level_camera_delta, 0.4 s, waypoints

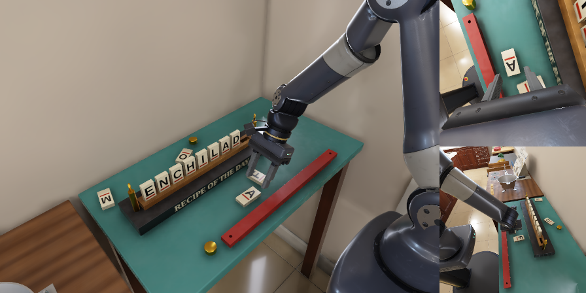R 85 570 573, -33 91 -26, -63 -1 78, 50. Camera 626, -2 62 78, 100 3 0

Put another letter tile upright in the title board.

R501535500499499500500
